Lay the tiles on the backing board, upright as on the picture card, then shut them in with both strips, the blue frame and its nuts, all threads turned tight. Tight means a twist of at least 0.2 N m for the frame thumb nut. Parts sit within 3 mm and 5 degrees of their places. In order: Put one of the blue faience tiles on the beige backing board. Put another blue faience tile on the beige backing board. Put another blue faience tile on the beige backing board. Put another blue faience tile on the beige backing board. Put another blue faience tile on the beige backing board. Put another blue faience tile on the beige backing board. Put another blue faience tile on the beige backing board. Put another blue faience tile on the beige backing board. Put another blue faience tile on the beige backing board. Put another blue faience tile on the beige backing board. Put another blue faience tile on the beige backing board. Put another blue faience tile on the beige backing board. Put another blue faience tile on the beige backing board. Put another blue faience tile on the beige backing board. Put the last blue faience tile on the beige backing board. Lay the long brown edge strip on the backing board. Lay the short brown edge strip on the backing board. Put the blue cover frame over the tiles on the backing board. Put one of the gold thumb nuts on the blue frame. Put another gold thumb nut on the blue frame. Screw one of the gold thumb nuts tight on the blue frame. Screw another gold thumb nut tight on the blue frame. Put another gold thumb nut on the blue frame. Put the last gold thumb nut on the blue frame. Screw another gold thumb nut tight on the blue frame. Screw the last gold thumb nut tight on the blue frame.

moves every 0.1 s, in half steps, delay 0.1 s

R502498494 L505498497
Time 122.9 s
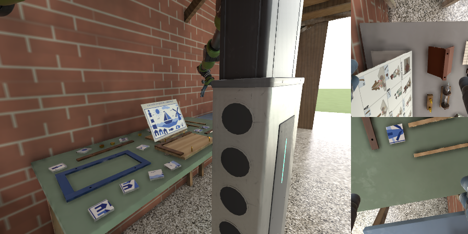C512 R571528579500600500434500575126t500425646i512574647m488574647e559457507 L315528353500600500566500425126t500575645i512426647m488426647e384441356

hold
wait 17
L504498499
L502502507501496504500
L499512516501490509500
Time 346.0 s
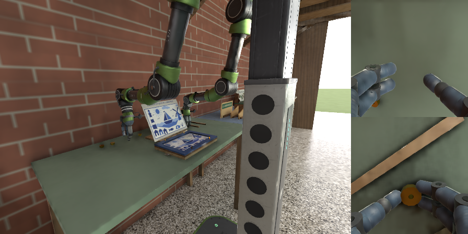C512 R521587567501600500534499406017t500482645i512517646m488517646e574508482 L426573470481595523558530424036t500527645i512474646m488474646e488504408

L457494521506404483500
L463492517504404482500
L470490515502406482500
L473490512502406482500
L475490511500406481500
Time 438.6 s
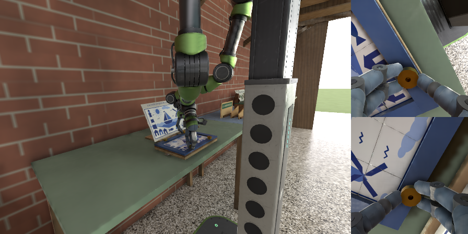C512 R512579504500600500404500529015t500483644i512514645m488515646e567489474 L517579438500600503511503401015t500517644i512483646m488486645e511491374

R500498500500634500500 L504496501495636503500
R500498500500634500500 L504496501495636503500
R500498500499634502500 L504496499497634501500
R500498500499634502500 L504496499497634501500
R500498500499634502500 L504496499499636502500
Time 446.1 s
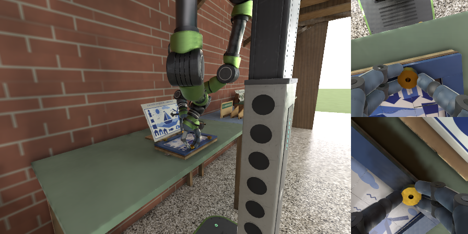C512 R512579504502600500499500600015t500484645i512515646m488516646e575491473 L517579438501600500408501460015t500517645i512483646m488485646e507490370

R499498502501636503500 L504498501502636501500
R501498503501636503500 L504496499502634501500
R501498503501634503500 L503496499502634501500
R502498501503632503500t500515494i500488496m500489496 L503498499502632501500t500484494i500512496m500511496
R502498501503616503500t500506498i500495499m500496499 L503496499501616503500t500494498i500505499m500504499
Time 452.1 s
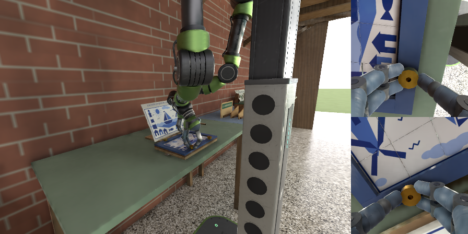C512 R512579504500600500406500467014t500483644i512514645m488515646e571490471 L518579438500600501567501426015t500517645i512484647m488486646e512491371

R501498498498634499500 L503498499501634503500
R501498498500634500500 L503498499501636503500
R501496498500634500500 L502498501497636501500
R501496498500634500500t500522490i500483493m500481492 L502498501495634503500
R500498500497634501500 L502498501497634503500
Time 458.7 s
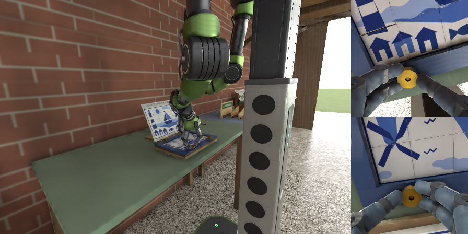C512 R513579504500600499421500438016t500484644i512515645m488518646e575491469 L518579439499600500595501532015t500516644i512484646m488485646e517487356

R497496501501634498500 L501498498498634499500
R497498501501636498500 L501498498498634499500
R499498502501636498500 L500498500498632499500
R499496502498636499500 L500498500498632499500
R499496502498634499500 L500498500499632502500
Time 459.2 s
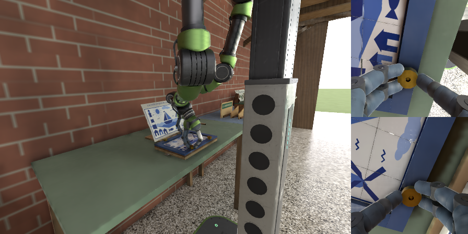C512 R512579504500600501412500548016t500483644i512515645m488517646e567489475 L518579438500600501567501425015t500516644i512484646m488485646e512491372

R501498503500636500500 L500498500503632503500
R501498503500636500500 L500498500501632503500
R501498503500636500500 L500498500497632501500
R503498503498636499500 L501498503495634503500
R504498501499636502500t500521490i500489495m500480491 L501498503497634501500
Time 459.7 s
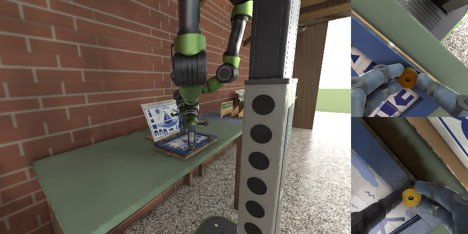C512 R511579504501600501488499599015t500483644i512514645m488517646e574490474 L517579438500600502478502402015t500516644i512484646m488485646e510491375

R504498499499636502500 L502498501499632502500
R504496499501636503500t500520491i500491497m500481492 L502498501500632500500
R504496499499636502500 L502498501499632502500
R504498499500638500500 L502498501500634500500
R505498497499630502500 L504498501502626501500
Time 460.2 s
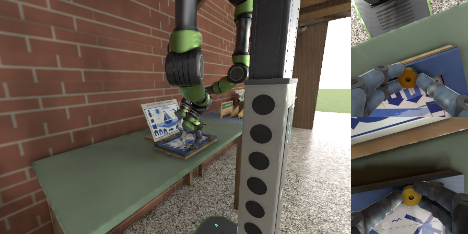C512 R511579504502600500580499559015t500483645i512513645m488517646e587491464 L517579438501600500404500471015t500516644i512484646m488485646e506490369

R506498494501614503500i500497498m500478491 L504496501502610501500t500478490
R508498490501598503500t500518492i500501500m500477490 L503498499502594501500
R506498487499580502500t500517493i500505501 L503498499502594501500
R504498489499550502500i500507503m500476490 L503498497503608499500
R502498488t500515494 L502498494502614501500i500520492m500515494
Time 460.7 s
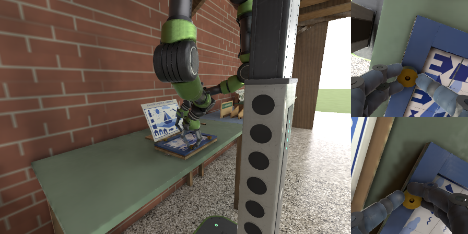C512 R512579506502600500598498478010t500485644i512506642m488520647e596491459 L517579440500600499417500555015t500516644i512482646m488487645e500487358

Rt500516493i500504502 L499498491502602501500t500481491i500523490m500509496
L498500489500588500500t500483492m500499501
L495502490500578500500t500485493i500524490m500494503
L495502490500556500500t500486494m500491504
L493502489t500490496i500521492m500489504
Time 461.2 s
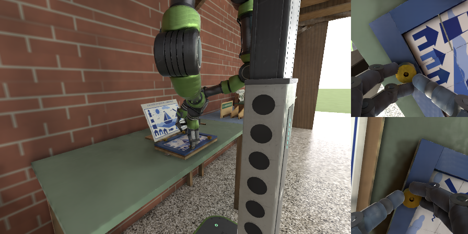C512 R512578506501600500595499470012t500485644i512508643m488519647e597491459 L519578440500600499480501598006t500512642i512478647m488499641e502484348

L491502489500510500500t500493498m500489505
Lt500494498i500522492m500488505
Lt500495498i500523491m500487505
Rt500514494i500504501m500480491 Lt500494497i500517495m500496501
Rt500506498i500502501m500490497 Lt500497499i500508498m500498500
Rt500499500i500501500m500501500 Lt500501500i500500501m500499500
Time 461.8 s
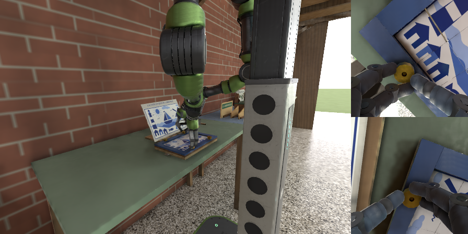C512 R512578506501600500595499470012t500484644i512508643m488519647e597491459 L519578440500600501492499600006t500510642i512476648m488499641e504484347

Rt500498500i500502500m500502500 Lt500502500i500498500m500498500
Rt500498500i500504501m500503500 Lt500503500i500497499m500496500
Rt500497500i500506501m500504500 Lt500504500i500497499m500495500
Rt500494500i500514502m500505500 Lt500510502i500495499m500481504
Rt500493501i500519504m500502500 Lt500511503i500498500m500474506
Rt500495501i500521504m500501500 Lt500509503i500501500m500469507
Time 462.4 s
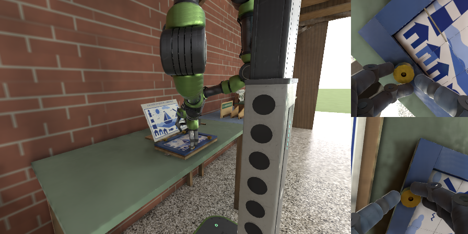C512 R512578505501600500595499469023t500478645i512513643m488524647e597491458 L519578441500600501493499600016t500517643i512471647m488498640e504484347

Ri500513503 Lt500505502i500505500m500465507
Ri500503501 L492502480t500503501i500506499m500462506
Ri500497500 Li500507499m500459506
Li500509498m500456505
Li500511498m500453505
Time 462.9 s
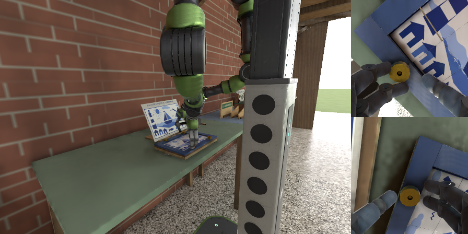C512 R512579505501600499595499469034t500475646i512526647m488525647e597491458 L519578442501600502492498600028t500525645i512469648m488492641e504484347

Li500512497m500450504
Li500511498m500469503
Li500501500m500512500
Li500497501m500526500
Li500496501m500525500
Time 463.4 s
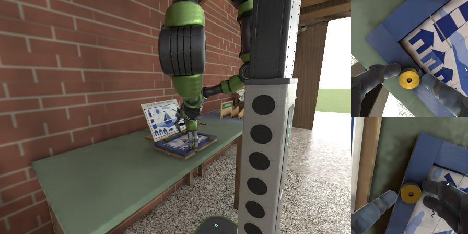C512 R511578504501600499595499469033t500475646i512525647m488525647e597491458 L517579439500600500492500600041t500525645i512480646m488455647e504484346

Li500497501m500514499
R502500501
R502500501 L503500499m500503500
Li500499500
Lm500501500
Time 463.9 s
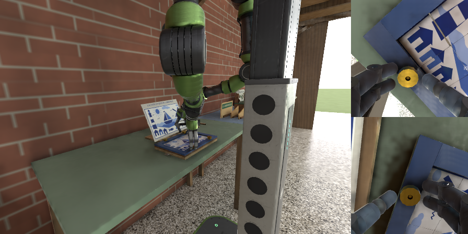C512 R512579505501600499595499469033t500475646i512525647m488525647e597491458 L518579439500600500492500600033t500525645i512476647m488475647e504484346

hold
L502498501
hold
R503498499500492500500
R503500499500464500500
R503500499500436500500
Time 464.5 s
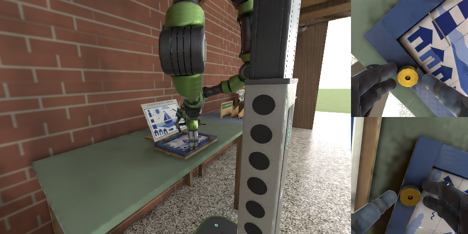C512 R512579505501600499595499470033t500475646i512525647m488525647e597491458 L518579439500600500492500600033t500525645i512475647m488476647e504484346

R499498497499414502500
R499498497499402502500t500503500i500498500m500497500
R498498499497396501500t500505500i500490500m500495500
R500498500497398501500t500505500i500490500m500495500
R500498500497426501500t500505500i500495500m500495500
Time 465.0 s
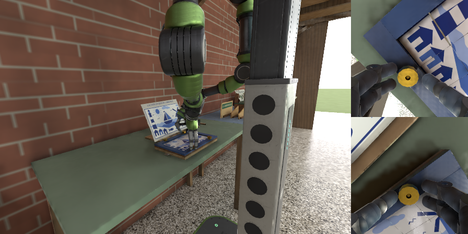C512 R512579504501600500594499534029t500477646i512523647m488523647e591491461 L518579439500600500492500600033t500525645i512475647m488476647e504484346

R503500499497460501500t500501500i500496500m500495500
Ri500499500m500495500
R503500499500500500500t500510496i500491497m500494497 L503500499
R502500501501530498500t500520491i500484493m500487494
R502500501501566498500t500524489i500482492m500485493
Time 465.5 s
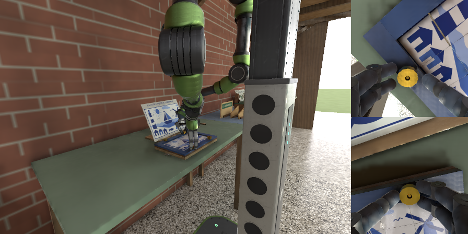C512 R512579504500600499578500563020t500479646i512516647m488516647e587491464 L518579439500600500492500600033t500525645i512475647m488476647e504484346

R502498501503594499500t500520492i500485494m500488495
R502498501502604501500t500522490i500484494m500485494
R505498497502600501500t500524489i500484494m500480492
R505498497502594501500t500525488i500485493m500478491
R503496497501576503500t500524488i500487494m500479491
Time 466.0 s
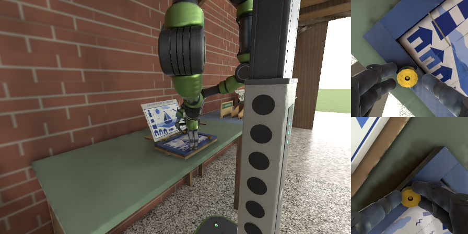C512 R512579505502600499600498503014t500482644i512511645m488517646e594491459 L518579439500600500492500600033t500525645i512475647m488476647e504484346

R503496492501546503500t500523489i500491495
R501496492501520503500t500520491i500494497
Rt500519492i500496498m500479491
Rt500518492
Ri500497498
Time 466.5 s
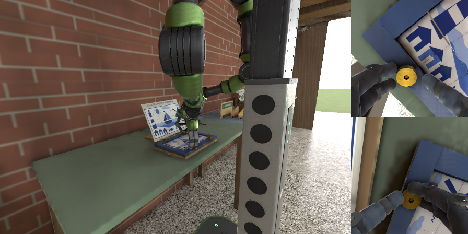C512 R512579506501600500595499469011t500484643i512507644m488518646e597491458 L518579440500600500492500600033t500525645i512475647m488476647e504484347

Rt500510496i500498499m500488496
Rt500501500i500499500m500499500
Rt500499500i500501500m500501500
Rt500497500i500502500m500502500
R501498492t500497500i500504500m500503500
Rt500494500i500511500m500505500
Rt500493501i500517501
Rt500495501i500519502m500502500
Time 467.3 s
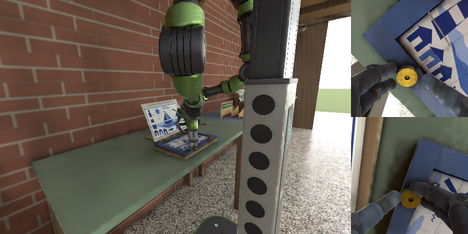C512 R512579505501600500595499469023t500478644i512513644m488523647e597491458 L518579439500600500492500600033t500525645i512475647m488476647e504484346

Rt500498501i500514502
Ri500504501
Ri500498501
hold
R502496501 L500498500
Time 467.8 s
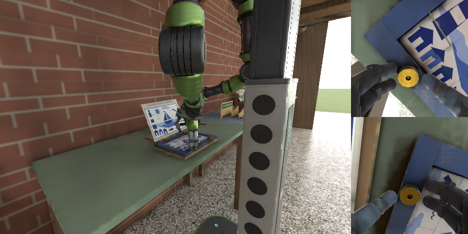C512 R512579504501600500595499469034t500475645i512527646m488524647e597491458 L518579439500600500492500600033t500525645i512475647m488476647e504484346

R502492501i500499500 L501492498
R503484499 L501482498
R503472499 L501470498500498500500
R509462505500504500500t500492500i500507500m500508500 L493462496500492500500t500508500i500493500m500493500
R521462518500510500500t500486500i500513500m500514500 L477462486500478500500t500514500i500487500m500486500
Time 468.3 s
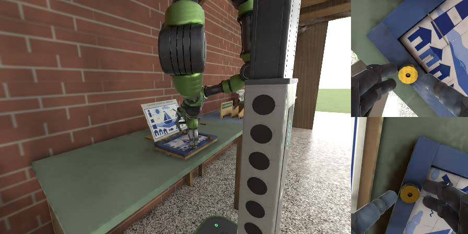C512 R512576505500600500595500469033t500475645i512525647m488524647e598490458 L518576439500600500492500600033t500525645i512475647m488476647e503483345

R543468534500520500500 L456468474500460500500
R569474553500530500500m500508500 L433476462500436500500
R591478569500538500500 L413480451499418502500i500496500
R603480582501544498500 L400480445499406502500m500499500
R611482589501548498500i500501500 L393480441499402502500
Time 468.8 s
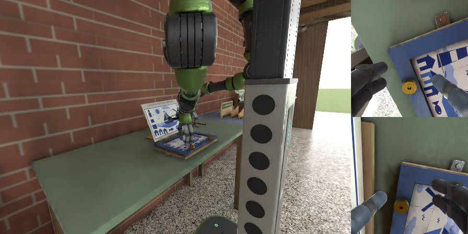C512 R526568516500600499586500450059t500461645i512537647m488538647e601489449 L504569432501600500450501587059t500539645i512463647m488462647e512479336

R615480592501550498500 L392480440499398502500
R616480592501552498500 L389480441499398504500
R616480592501552496500 L389480441499398504500
R615482592501550496500 L389480441499398504500
R613480591503548497500 L391480442497400501500
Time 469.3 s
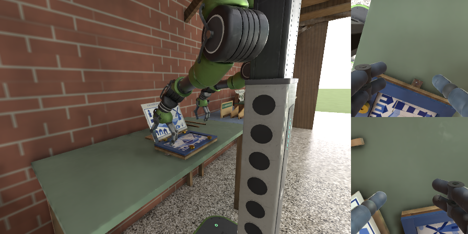C512 R549564534499600499563499422059t500461645i512538647m488538647e595489445 L482564419501600501405501532060t500539645i512462647m488462647e531479340

R605482584503544497500 L398482444497408501500
R588484570501538496500 L412484453497420501500
R565488552501530498500 L434488463497440501500
R540492531501518498500 L459492478497462501500
R522496516501510498500 L479496487497482501500
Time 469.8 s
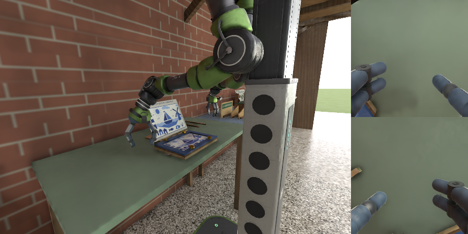C512 R571561552500600499535499406059t500461645i512538647m488538647e587490451 L460560408501600501406501465060t500539645i512462647m488462647e540484359

hold
L499500497499498502500
hold
L500500500
hold
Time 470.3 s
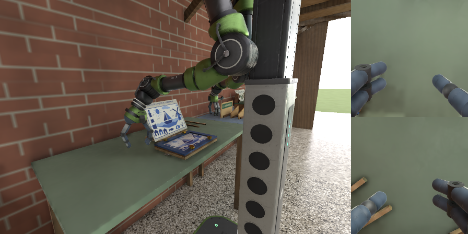C512 R574560554500600499530499405059t500461645i512538647m488538647e587491453 L458560407500600500410500457060t500539645i512462647m488462647e539485361

hold
hold
R499498497 L497500497
R497498497
hold
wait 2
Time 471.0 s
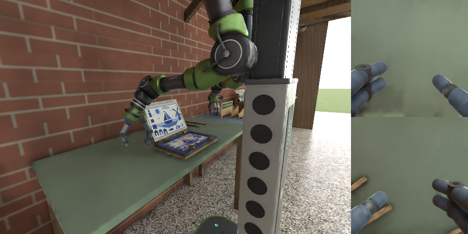C512 R573560554500600499530499405059t500461645i512538647m488538647e587491452 L457560406500600500410500457060t500539645i512462647m488462647e539485361

hold
hold
hold
hold
hold
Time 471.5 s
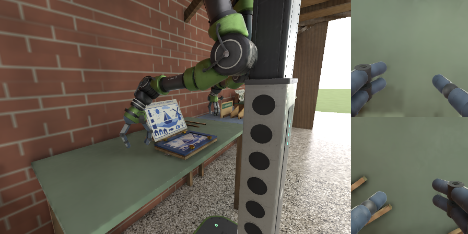C512 R573560554500600499531499405059t500461645i512538647m488538647e587491452 L457560406500600500410500457060t500539645i512462647m488462647e539485361

hold
hold
hold
hold
hold
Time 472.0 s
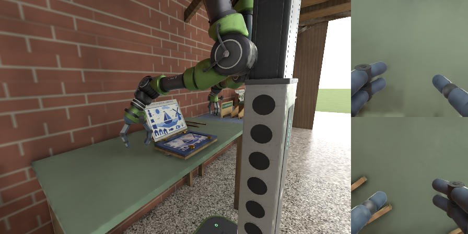C512 R573560554500600499531499405059t500461645i512538647m488538647e587491452 L457560406500600500410500457060t500539645i512462647m488462647e539485361

done
